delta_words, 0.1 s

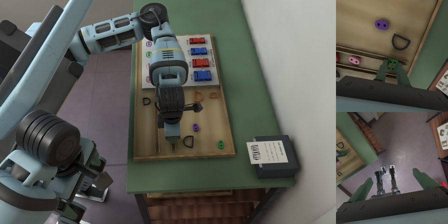R -191 596 225, 0 100 0, -27 0 -96, 110. L -3 863 502, 0 100 0, 5 0 -100, 24. Base. Camera 907, -2 82 57, 100 2 0

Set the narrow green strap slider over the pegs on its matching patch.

R right 0 L right 1 up 22 away 29 cw 6 close 24
